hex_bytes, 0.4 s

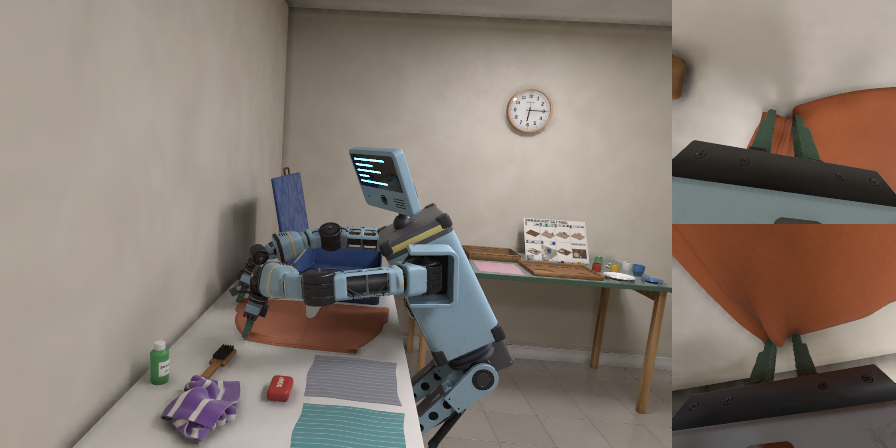R -361 645 1919, -35 94 3, -7 1 -100, 24. L -267 645 1561, -26 97 2, 5 0 100, 24. Base. Camera 662, 1 16 99, 100 -6 0

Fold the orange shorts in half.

7FB823801801809800D12801826801800800800D1E800800800
